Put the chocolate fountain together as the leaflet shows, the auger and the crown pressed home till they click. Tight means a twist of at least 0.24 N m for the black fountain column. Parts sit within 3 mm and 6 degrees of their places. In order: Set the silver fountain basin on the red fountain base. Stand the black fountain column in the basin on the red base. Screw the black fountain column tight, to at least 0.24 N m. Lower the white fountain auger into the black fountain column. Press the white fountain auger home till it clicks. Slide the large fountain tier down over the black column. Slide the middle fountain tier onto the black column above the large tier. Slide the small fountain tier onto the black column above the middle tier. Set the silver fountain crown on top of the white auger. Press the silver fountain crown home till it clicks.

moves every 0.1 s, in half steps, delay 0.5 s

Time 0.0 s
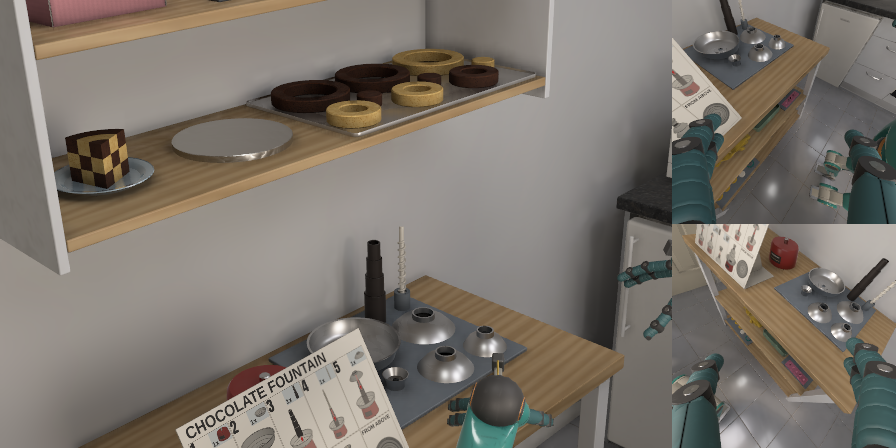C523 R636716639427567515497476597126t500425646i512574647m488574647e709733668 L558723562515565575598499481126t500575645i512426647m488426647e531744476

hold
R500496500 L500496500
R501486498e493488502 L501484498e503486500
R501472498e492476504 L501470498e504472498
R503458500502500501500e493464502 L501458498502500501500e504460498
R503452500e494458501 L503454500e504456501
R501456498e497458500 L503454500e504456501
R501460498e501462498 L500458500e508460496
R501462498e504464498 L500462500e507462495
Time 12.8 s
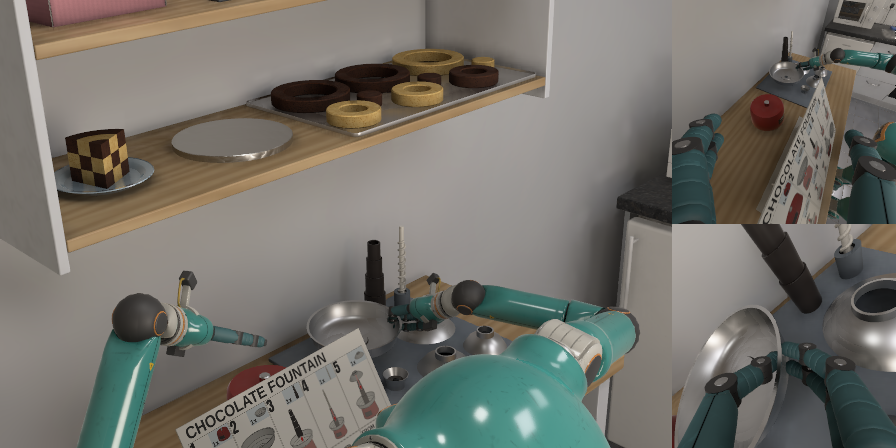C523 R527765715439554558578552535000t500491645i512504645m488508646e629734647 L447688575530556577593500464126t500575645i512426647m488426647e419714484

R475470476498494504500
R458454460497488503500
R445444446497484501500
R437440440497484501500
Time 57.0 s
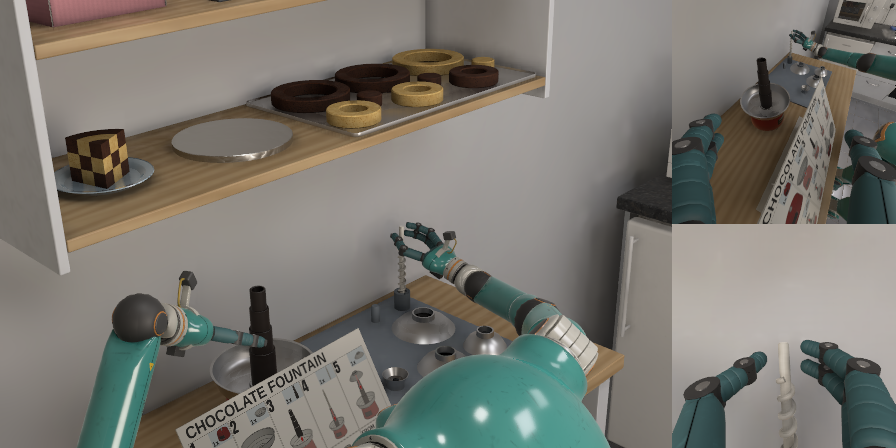C523 R534735767429471564567499574036t500473646i512526647m488526646e594735659 L447688575530556577593500464126t500575645i512426647m488426647e419714484

Rt500505500i500494500m500496500
Rt500505500i500494500m500496500
Rt500505500i500494500m500496500
Rt500505500i500494500m500496500
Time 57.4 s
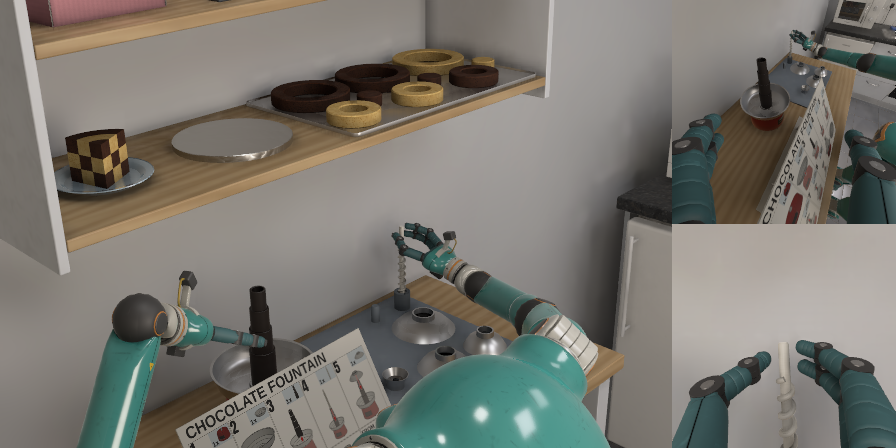C523 R534735766429471564567499574026t500478646i512520647m488522646e594735659 L447688575530556577593500464126t500575645i512426647m488426647e419714484

Rt500505500i500494499m500496500
Rt500500499i500499499m500496500
Rt500500499m500495500
Rt500509496i500493497m500496498
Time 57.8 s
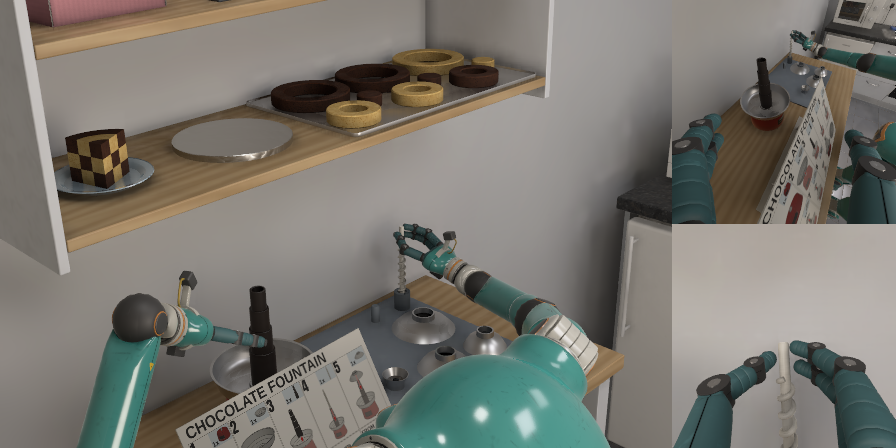C523 R534735766429471564567499574013t500485646i512512647m488517646e594735659 L447688575530556577593500464126t500575645i512426647m488426647e419714484

Rt500522490i500483493m500488494
Rt500527486i500478490m500483492
Rm500483492
R500490500i500477489m500483492
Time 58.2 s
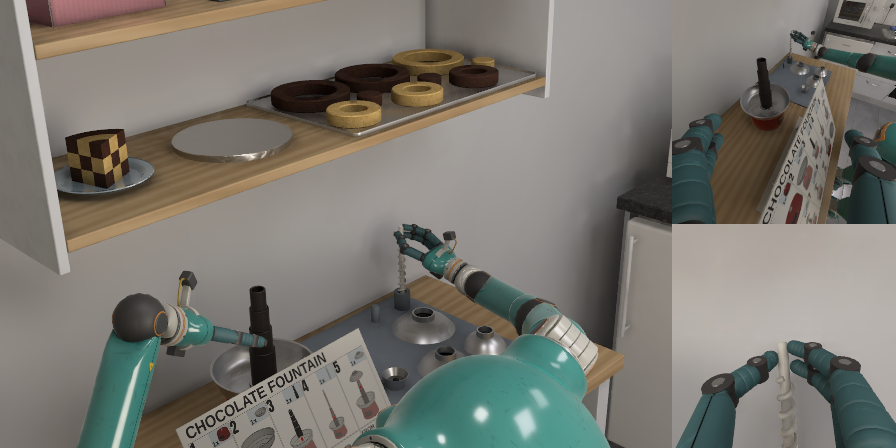C523 R534735766429471564567499574010t500485646i512511647m488513647e594735659 L447688575530556577593500464126t500575645i512426647m488426647e419714484

R500472500t500525486m500482492
R502452501t500526485i500476488m500482491e531472505
R502442501e534460508
R500446500t500527485i500475488m500481491e528462506
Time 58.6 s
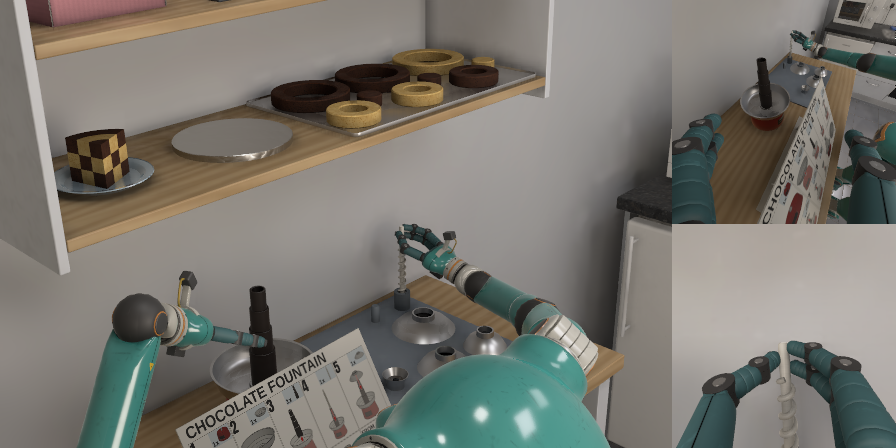C523 R534735766429470564567499574006t500489645i512511647m488512646e594735659 L447688575530556577593500464126t500575645i512426647m488426647e419714484

R498458499t500530482i500473486m500479489e520470504
R500474500t500531480i500472485m500477488e512478503
R500488500t500532480i500471484
hold
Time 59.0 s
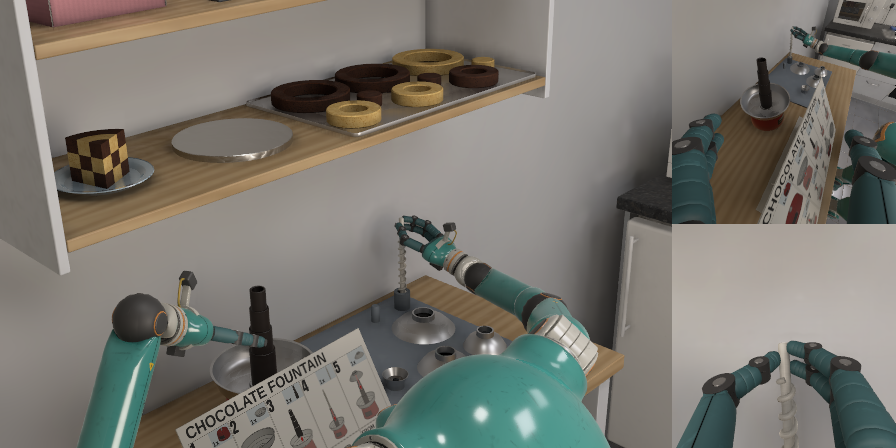C523 R534728767429470564567499574005t500489645i512511647m488511646e598732659 L447688575530556577593500464126t500575645i512426647m488426647e419714484

hold
hold
R492490483500494500500
R483480464502490501500
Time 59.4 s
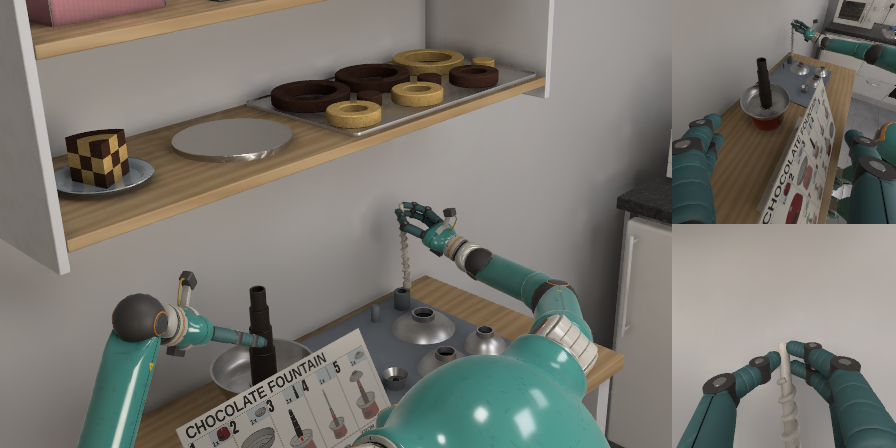C523 R534721767429471564567499574005t500489645i512510647m488511646e602726661 L447688575530556577593500464126t500575645i512426647m488426647e419714484

R471466442502488501500
R460458426499488502500
R453452417499490502500
R450452413502490501500
R449452415502492501500
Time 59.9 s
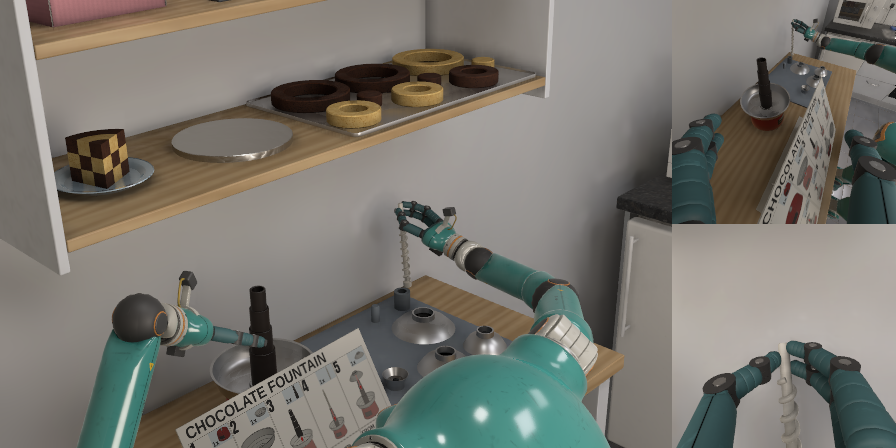C523 R532719764427471562565499576005t500489645i512510647m488512646e605725660 L447688575530556577593500464126t500575645i512426647m488426647e419714484

R449452415501492503500
R449452415501492503500
R451450416502490501500
R452450418500488500500t500531480m500476487
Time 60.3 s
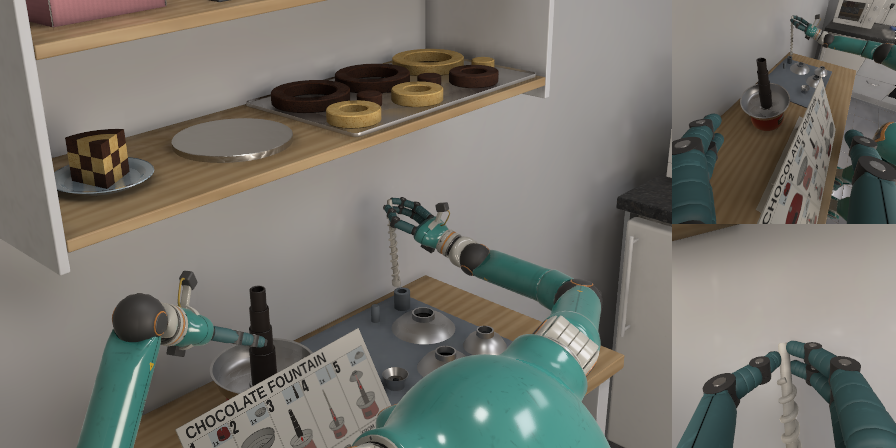C523 R524710748423470557559500580005t500489645i512510647m488511646e616726656 L447688575530556577593500464126t500575645i512426647m488426647e419714484

R451448418501486503500
R448446419501482503500e477502508
R446446422501478503500
R446448424501478503500
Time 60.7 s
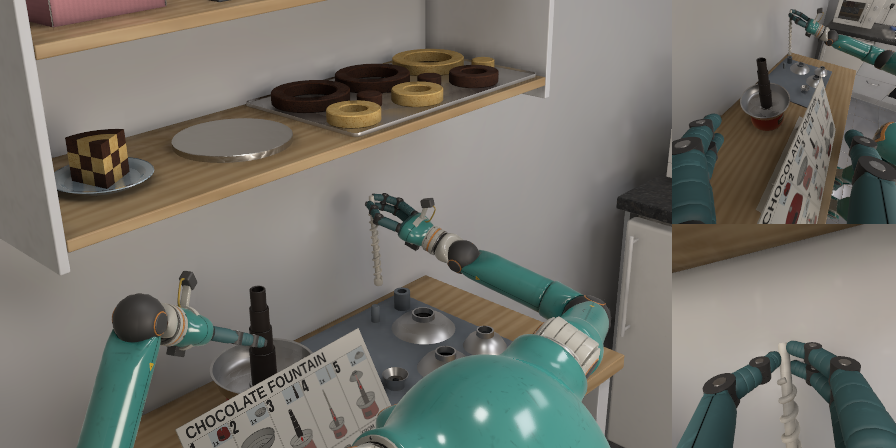C523 R513700730421468552555500584005t500489645i512510647m488511646e615736653 L447688575530556577593500464126t500575645i512426647m488426647e419714484

R444454423499478502500
R443454421499480502500
R443454421499482502500
R443456421500484500500
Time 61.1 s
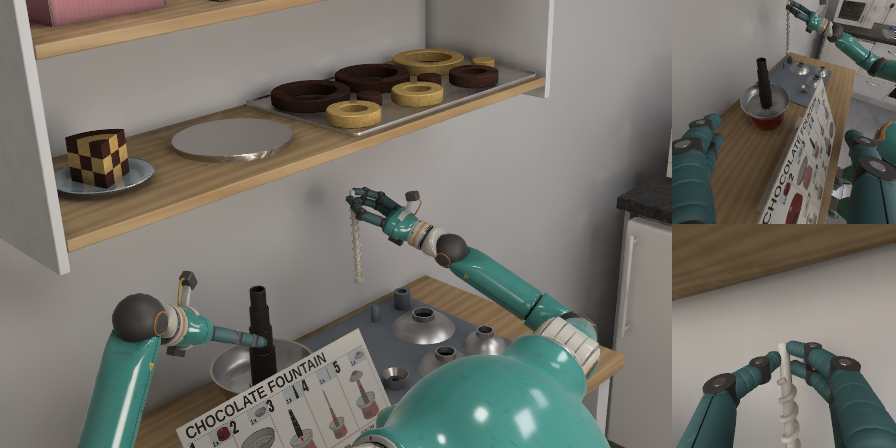C523 R502688713416467543545501589005t500489645i512510647m488511646e609738654 L447688575530556577593500464126t500575645i512426647m488426647e419714484

R443456421502486501500
R442456418500486500500
R442456418499484502500
R443456421499484502500
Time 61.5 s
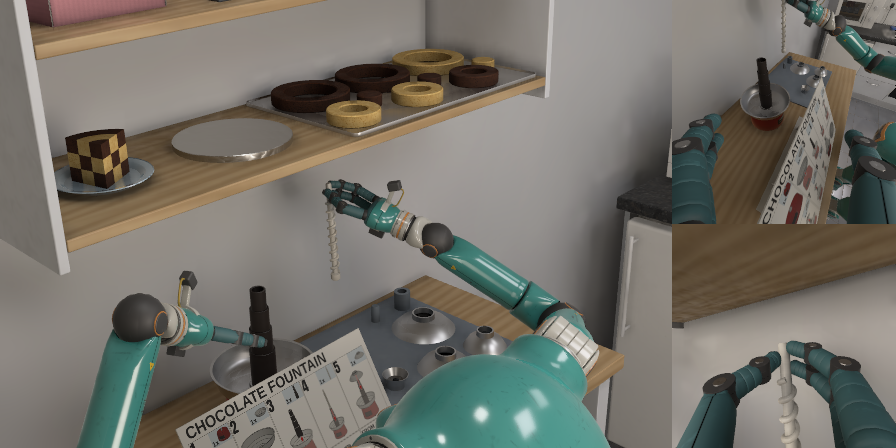C523 R490678695411465530531502595005t500489645i512510647m488511646e600737657 L447688575530556577593500464126t500575645i512426647m488426647e419714484

R441460420500484500500
R443460421500484500500
R444464423500484500500
R452472436499486502500
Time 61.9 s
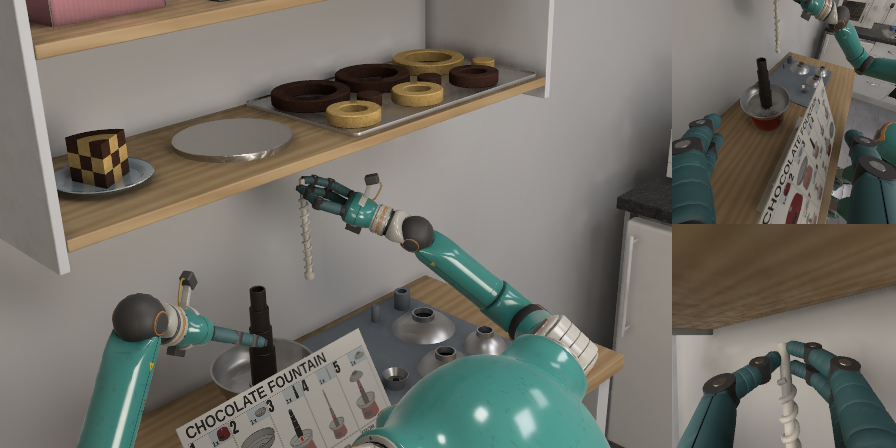C523 R479669680409465521522502598005t500489645i512510647m488511646e588737658 L447688575530556577593500464126t500575645i512426647m488426647e419714484

R463484449499488502500
R479498469500490500500
R492508488500492500500
R499508497
